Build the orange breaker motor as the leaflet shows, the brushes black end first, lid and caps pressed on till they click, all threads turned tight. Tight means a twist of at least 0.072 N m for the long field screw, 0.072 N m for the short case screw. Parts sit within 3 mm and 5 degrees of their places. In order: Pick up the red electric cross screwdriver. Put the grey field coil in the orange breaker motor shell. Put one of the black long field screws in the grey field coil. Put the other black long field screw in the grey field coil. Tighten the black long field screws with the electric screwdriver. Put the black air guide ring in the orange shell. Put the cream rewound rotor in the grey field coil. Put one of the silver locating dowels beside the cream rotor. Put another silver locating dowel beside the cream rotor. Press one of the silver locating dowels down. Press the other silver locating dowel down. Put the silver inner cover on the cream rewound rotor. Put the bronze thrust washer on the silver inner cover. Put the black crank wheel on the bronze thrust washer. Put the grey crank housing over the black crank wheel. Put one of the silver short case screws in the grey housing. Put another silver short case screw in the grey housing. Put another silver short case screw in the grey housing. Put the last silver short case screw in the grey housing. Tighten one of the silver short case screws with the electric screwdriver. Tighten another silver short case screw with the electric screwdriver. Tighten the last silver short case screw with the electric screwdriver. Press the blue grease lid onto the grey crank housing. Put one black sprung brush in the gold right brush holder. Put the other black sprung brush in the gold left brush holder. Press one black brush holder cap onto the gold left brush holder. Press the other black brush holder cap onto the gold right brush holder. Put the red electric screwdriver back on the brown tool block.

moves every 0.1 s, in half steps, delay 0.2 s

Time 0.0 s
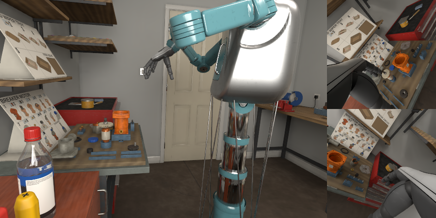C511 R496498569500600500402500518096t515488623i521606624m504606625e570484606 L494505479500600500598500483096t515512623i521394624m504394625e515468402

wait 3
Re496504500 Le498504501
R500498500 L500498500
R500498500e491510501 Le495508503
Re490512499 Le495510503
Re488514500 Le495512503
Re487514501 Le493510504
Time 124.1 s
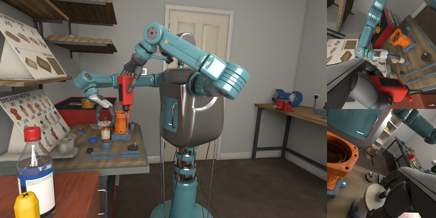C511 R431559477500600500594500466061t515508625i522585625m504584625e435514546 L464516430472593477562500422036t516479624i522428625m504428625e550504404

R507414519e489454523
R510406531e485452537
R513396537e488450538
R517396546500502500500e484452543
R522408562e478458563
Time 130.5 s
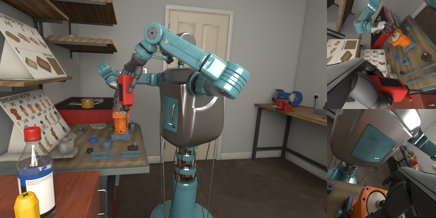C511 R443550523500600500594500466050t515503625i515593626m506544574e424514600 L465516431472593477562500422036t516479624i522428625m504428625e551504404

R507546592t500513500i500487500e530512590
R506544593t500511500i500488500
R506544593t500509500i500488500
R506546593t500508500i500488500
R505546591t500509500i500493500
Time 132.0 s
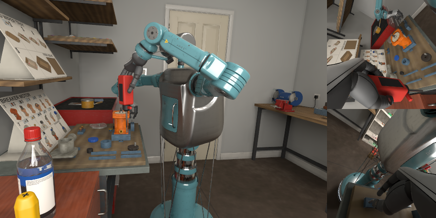C511 R447578581500600500594500466006t515532624i516562625m506544575e452518648 L465516431472593477562500422036t516479624i522428625m504428625e551504404

R500514500
R502528499
R502530499
R502522499
hold
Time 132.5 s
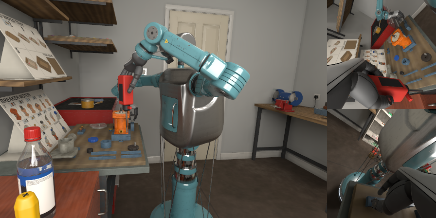C511 R447583581500600500594500466007t515531625i515563625m506544575e452519647 L465516431472593477562500422036t516479624i522428625m504428625e551504404

hold
R500500500
hold
Rt500504500i500499501
Rt500506500i500497501
R500500500500498500500t500506500i500496500
Rt500506500i501493500
Rt500505500i501493500
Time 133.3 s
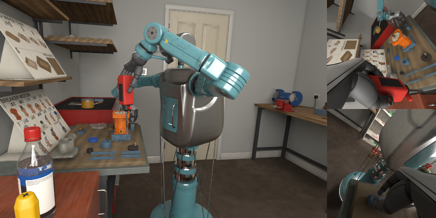C511 R447584580500600500594500466003t515535625i515562626m506544575e451519647 L465516431472593477562500422036t516479624i522428625m504428625e551504404

Rt500505500 Lt503473492m501507499
Rt500501499
Rt500505498i501494498m500500498
Rt500507497i501492497m500500497
Rt501508497
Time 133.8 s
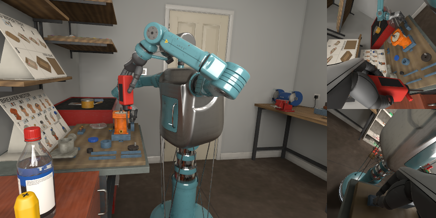C511 R447584580500600500594500467000t515538625i516556627m506544575e451519647 L465516431472593477562500422036t516479624i522428625m505428626e551504404

Rt501509498i501493498m500500497
Rt501508498m500500497
Rm500500497
hold
Ri501492497m500500497
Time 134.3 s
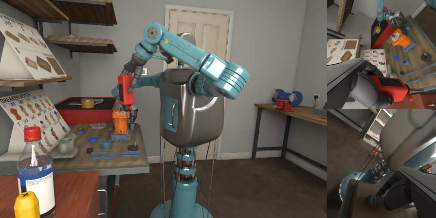C511 R447584580500600500594500466000t515539625i516556626m506544570e451519647 L465516431472593477562500422036t516479624i522428625m505428626e551504404

hold
hold
R501492502m500500497
R501484502
R500478500
R498470497
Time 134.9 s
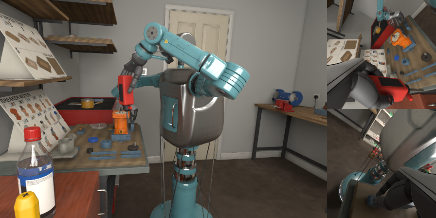C511 R447582581500600500594500467000t515539625i516555626m506544565e452519647 L465516431472593477562500422036t516479624i522428625m505428626e551504404

R498452482
R501432467
R500416455e469484477
R501408448e461482468
R500404446
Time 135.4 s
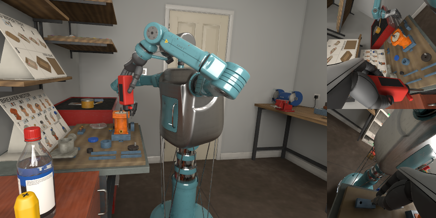C511 R447567574500600500594500466000t515539625i516555626m506544564e448517644 L465516431472593477562500422036t516479624i522428625m505428626e550504404

R500404446
R500408439
R499416430
R500434416
R499454404t502508498m500501500e450476408
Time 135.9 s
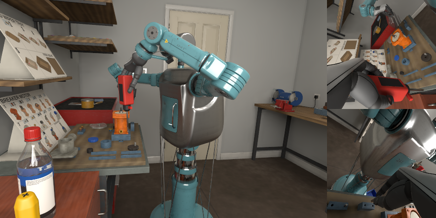C511 R447543558500600500594500467000t515539625i516555626m506544564e435511630 L465516431472593477562500422036t516479624i522428625m505428626e550504404

R499474395e457478404
R498490391e464486400
R500502390500502500500e472492397
R500508390e480498395
R499514392e488498401
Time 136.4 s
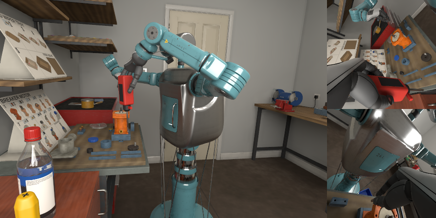C511 R446536531500600501594500466000t515539625i516555626m507545564e424506603 L465516431472593477562500422036t516479624i522428625m505428626e550504404

R500520397e495502404
R499520407e501502415
R498522421e505506429
R499532449e504512457
R500540477
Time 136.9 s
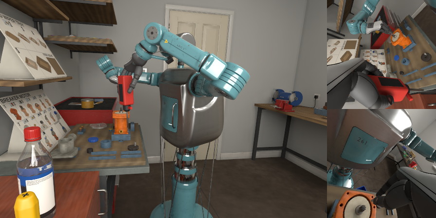C511 R446540505501600501594500466000t515539625i516555626m507545564e423507578 L465516430472593477562500422036t516479624i522428625m505428626e550504404

R499528494
hold
hold
hold
R497502502495500491500
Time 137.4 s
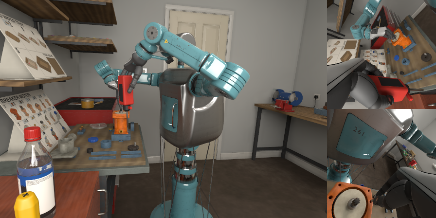C511 R447546501500600500594500466000t515539625i516555626m507545564e423509575 L465516431472593477562500422036t516479624i522428625m505428626e550504404

R492504503491500485500
R494504501493500488500
hold
hold
hold
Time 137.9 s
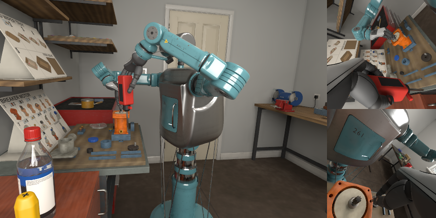C511 R446547501508600496594491466000t515539625i516555626m507545564e423513577 L465516431472593477562500422036t516479624i522428625m505428626e550504404

R501506502
R501510502
R501508502
hold
hold
R502502499
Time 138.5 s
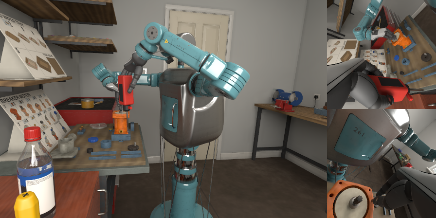C511 R446548502508600496594491466000t515539625i516555626m507545564e423513578 L465516431472593477562500422036t516479624i522428625m505428626e551504404

R501502497
hold
hold
R500502500
hold
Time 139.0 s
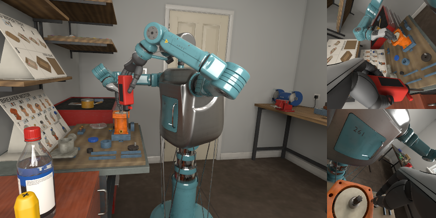C511 R446548501508600496594491466000t515539625i516555626m507545564e423513577 L465516431472593477562500422036t516479624i522428625m505428626e550504404

Rt502506498i501495498
Rt500502499i500498499
Rt500499500i500501500
Rt500498500i500501500
Rt500498500i500502500
Rt500498500i500502500
Rt500494500i499506500m500500501
Rt500493500i499506500m500498504 Lm499508497
Rm500499503
Rm500498505
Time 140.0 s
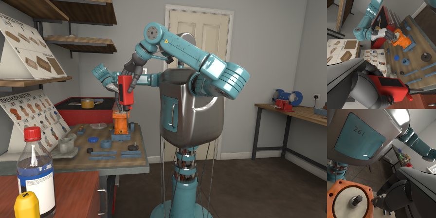C511 R446548501508600496594491466003t515534625i516560626m507545565e423514577 L465516431472593477562500422036t516479624i522428625m505428626e550504404

Rm500498504
Rm500499504
R500498500
R500490500m500501502
R500480500i500499500
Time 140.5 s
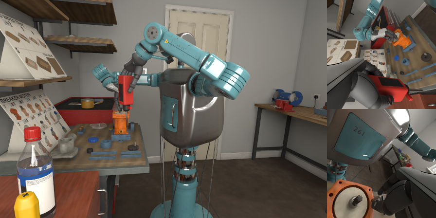C511 R446548501508600496594491466008t515530625i515564626m507542571e423514577 L465516431472593477562500422036t516479624i522428625m504428625e550504404

R500470500m500501502
R501468502
R501478502
hold
hold
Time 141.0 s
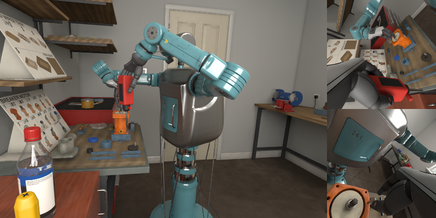C511 R446542501508600496594491466008t515530625i515563626m507543574e423511577 L465516431472593477562500422036t516479624i522428625m504428625e550504404

hold
R501502532500496500500e497496530
R502502567501492502500
R503500592501490502500
R505500600502490503500 Lt501473492i499518495
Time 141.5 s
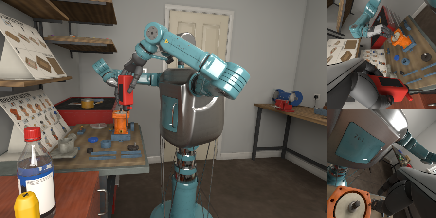C511 R446542508507600496595492469008t515530625i515563626m507543574e423510583 L465516430472593477562500422036t516479624i522428625m504428625e551504404

R505500603502490503500
R505502603502488503500e511500587
R505510603502488503500e517502588
R505520600502488503500e522508585
R505534596503488501500e527516582
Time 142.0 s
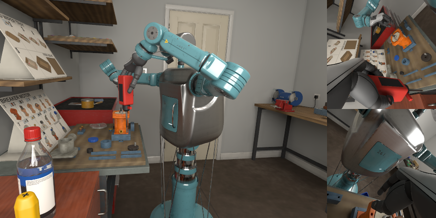C511 R447543535504600497597496478008t515530625i515563626m507543574e425512606 L465516431472593477562500422036t516479624i521428625m504428625e551504404

R504548589503490501500
R502564579502492503500
R503574569502492503500
R504580559501492502500
R503580550501494502500
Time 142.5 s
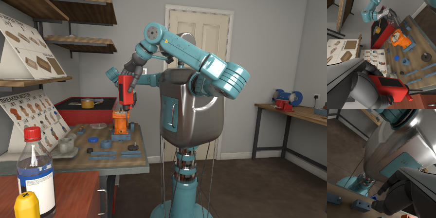C511 R448557558501600499599498486008t515530625i515563626m507543574e433517627 L465516431472593477562500422036t516479624i521428625m504428625e551504404

R503574543501496502500
R502564537501496502500
R500552531501496502500
R500542523
R501524513
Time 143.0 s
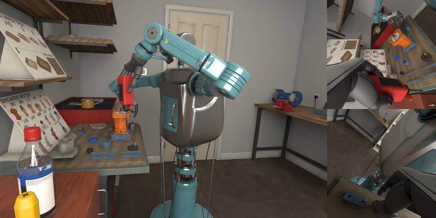C511 R448576569500600499600499491008t515530625i515563626m507543574e440522635 L465516431472593477562500422036t516479624i521428625m504428625e551504404

hold
hold
hold
hold
R500514500
R502526499500498500500e496502493
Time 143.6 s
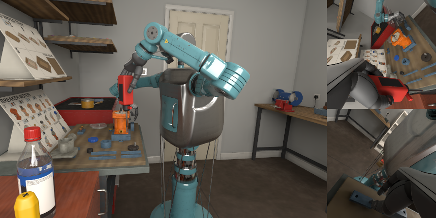C511 R449579571500600499600500491008t515530625i515563626m507543574e441523637 L465516431472593477562500422036t516479624i521428625m504428625e551504404

R502526499
R500520500
hold
R500504500
R500500500
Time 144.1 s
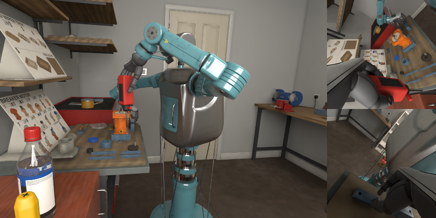C511 R449584571500600500600500492008t515530625i515563626m507543574e441524636 L465516431472593477562500422036t516479624i521428625m504428625e551504404

hold
Rt500504500i500496500 Lt500474492m501508498
Rt500507500i501494500
Ri501493500
Rt500506500i501493500
Rt500506500i501493500
Rt500506499i501494499
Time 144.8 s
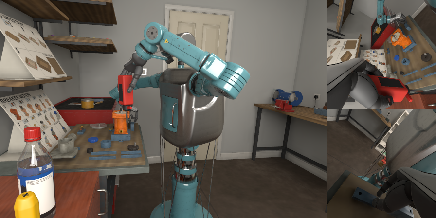C511 R449584571500600500600500492000t515536625i516557626m507543574e441524636 L465516431472593477562500422036t515479624i522428625m505428626e551504404

Rt500504498
Rt501508497i501492497m500500497
Ri500494498 Lt503473493
Ri500496498m500500497
Rm500500497
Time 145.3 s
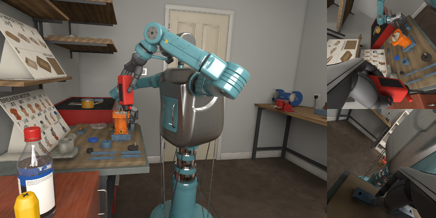C511 R449584571500600500600500492000t515536625i517552626m507543573e441524636 L465516431472593477562500422036t515479624i522428625m505428626e551504404

hold
Rm500500497
hold
Rm500500497
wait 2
R500494500m500501498
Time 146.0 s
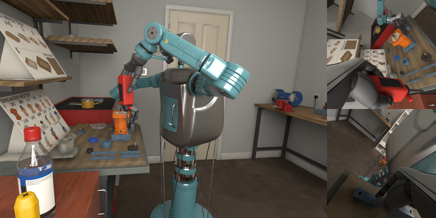C511 R449584571500600500600500492000t515536625i517552626m507544566e441524636 L465516431472593477562500422036t515479624i522428625m505428626e551504404

R500486500
R500478500
R500470496
R497462476
R494454452502500499500
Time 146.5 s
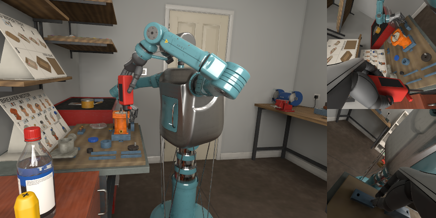C511 R449580570500600499600500492000t515536625i517552626m507545565e441523636 L465516431472593477562500422036t515479624i522428625m505428626e551504404

R491446433
R489438425 Lt503473492
R489436422
R489436422t503510497i501497499e460476424
R489438422
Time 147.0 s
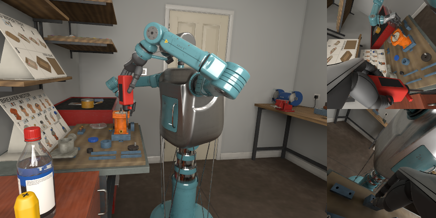C511 R446565553500600500600500492000t515536625i517552626m507545565e430521620 L465516431472593477562500422036t516479624i522428625m505428626e551504404

R490438424
R491438425
R491442428
R491448435
R492460446
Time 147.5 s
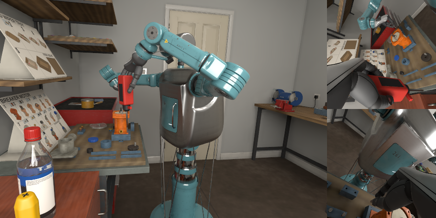C511 R444548533501600501600499492000t516536625i517552626m507545565e423514599 L465516431472593477562500422036t516479624i522428625m505428626e550504404

R497490464e498486466
R498518482
R499520494
hold
hold
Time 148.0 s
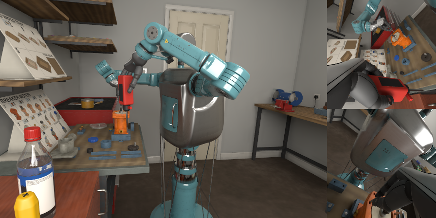C511 R443546524501600500600499492000t516536625i517552626m507545565e422512590 L465516431472593477562500422036t516479624i522428625m505428626e550504404

hold
R502504499
R503510498
R503512498
R502508499
R500504500
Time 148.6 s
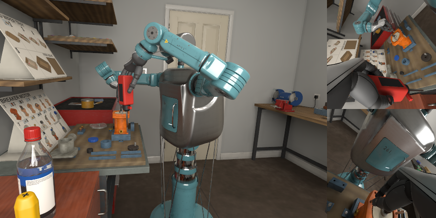C511 R443548524501600500600500492000t516536625i517552626m507545565e422513590 L465516431472593477562500422036t516479624i522428625m505428626e550504404

hold
hold
R501502502
R501504502
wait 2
R500500500
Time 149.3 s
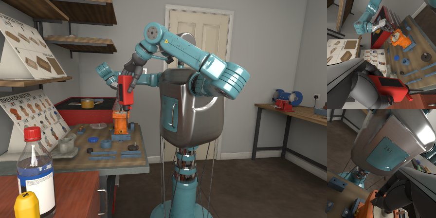C511 R443548524500600500600500492000t516536625i517552626m507545565e422513591 L465516431472593477562500422036t516479624i522428625m505428626e551504404

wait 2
Lt504473492i499518496m499508498
Rt501508498i500498499
Rt501504499i500499500
Rt500499500i500501500
Rt500499500
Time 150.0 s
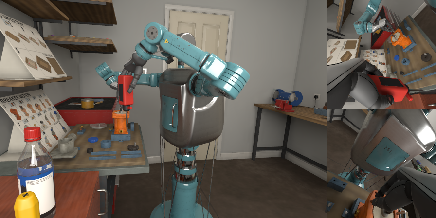C511 R443548524500600500600500492000t516536625i517552626m507545565e422513590 L465516431472593477562500422036t518479624i521427626m504428626e550504404

Rt500498500i500502501
Rt500498500 Lt500474492
Rt500497499i499507501m500500501
Rt500492499i498512500m500499505
Rt500494499i498510499m500499507
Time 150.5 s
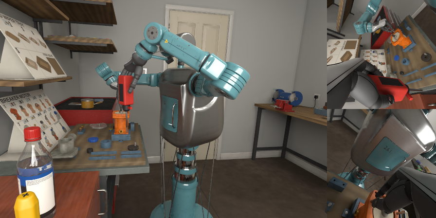C511 R443548524500600500600500492001t516533625i517554626m507545565e422513590 L465516431472593477562500422036t518479624i521427626m504428626e550504404

Rt500498500i499506499m500499507
Rt500503500m499500505
hold
hold
R500492500m500500501
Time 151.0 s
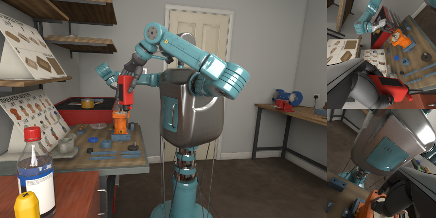C511 R443548524501600500600499492009t515529625i515564626m506543573e422513590 L465516431472593477562500422036t517479624i521427626m504428626e550504404

R500484500
R500474500
R500468500
R500476500
Lt500474492
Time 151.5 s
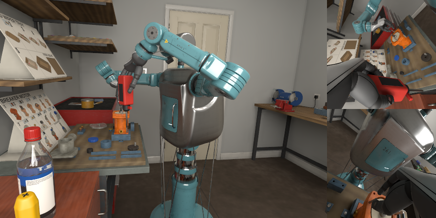C511 R443544524500600500600500492008t516531624i516564626m506543574e422511590 L465516431472593477562500422036t517479624i521427626m504428626e550504404

hold
hold
Rt501501500i499502500
Rt522510498i499515501m500501512
Rt543528487i499548494m498521541
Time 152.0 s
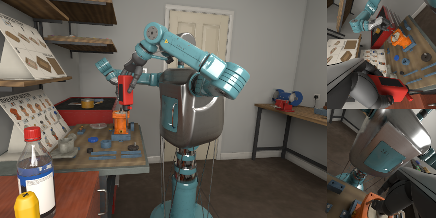C511 R443542524501600500600500492008t516531624i516564626m506543574e422511590 L465516431472593477562500422036t516479624i521427626m504428626e550504404

Rt548545472i507567480m496570549
Rt529556458i510559475m497602520
Rt502551458i510533480m500587493
Rt489533473i507512490
Rt489515489i504508492m502514489
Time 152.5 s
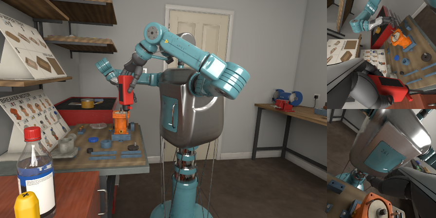C511 R443542524501600500600500492032t570580593i522632608m502622623e422511590 L465516431472593477562500422036t516479624i521428626m504428626e550504404

Rt493506496m501508492
R504508500499506494500t496502500
R511530498495520480500
R516548499489530467500
R517554501489534462500 Lt500474493i499519495m501509497
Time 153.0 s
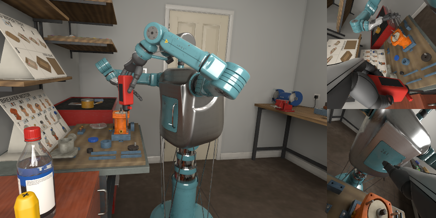C511 R444543523504600499599496488029t556604574i527643597m504653603e423514592 L465516430472593477562500422036t516479624i521428626m504428626e551504404

R519554500487534461500e515558559
R521556499487536461500t501500500
R519556500489532467500
R512552500492520476500t501500500
R507540500494510487500t497501500
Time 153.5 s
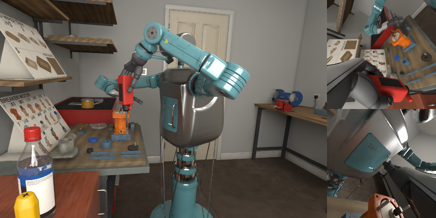C511 R450558523535592483583461461029t556604575i527643597m504653602e427530607 L465516431472593477562500422036t515479624i521428626m505428626e551504404

R502522499
R500506500t500500499
Rt501500500
hold
R501502502t501500500
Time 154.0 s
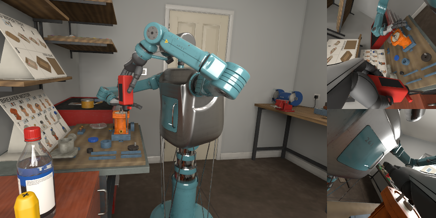C511 R452565522541588477577453457029t554604574i527643597m504653602e429534609 L465516431472593477562500422036t515479624i521428626m505428626e551504404

R500506500
R500512500
R500514500t501499500
R499514503 Lt503473492
R499516503t499500500
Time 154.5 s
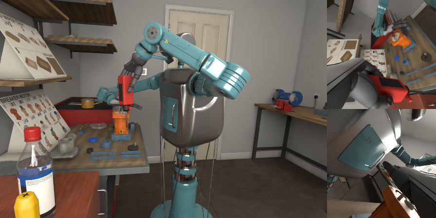C511 R452566522541588477577453457029t556604574i527643597m504653602e429535609 L465516431472593477562500422036t515479624i521428626m505428626e551504404

R500518500
R500524500t499500500
R500524500502502499500
R499528503e501504502
R501530502501500497500
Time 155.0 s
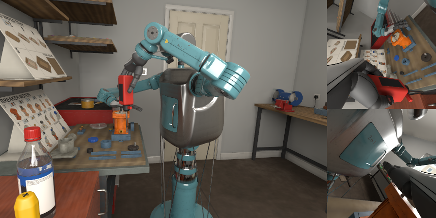C511 R451568522540589477577454457029t555604574i527643597m504653602e429536609 L465516431472593477562500422036t515479624i521428626m505428626e551504404

R501530502t500501500
R501532502
hold
hold
R502532503t501499500
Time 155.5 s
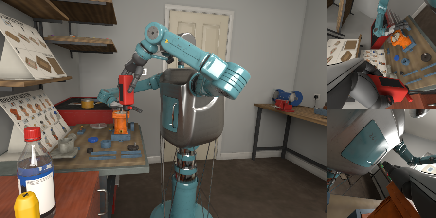C511 R451569522538589476578455457029t556604574i527643597m504653602e429535609 L465516431471593477562500422036t515479624i521428626m505428626e551504404

hold
R502526503t500499500
R500516504
R500500504
R501476502t499501500
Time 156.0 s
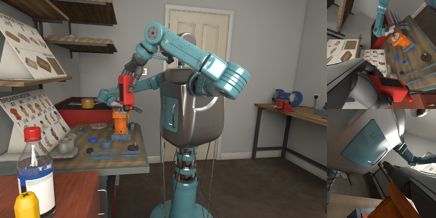C511 R451569522538590477578456456030t556604574i527643597m504653602e429535609 L465516431472593477562500422036t515479624i521428626m505428626e550504404

R503456501
R503444501
R503452501t501500500
R500476500t501500500
R500494500
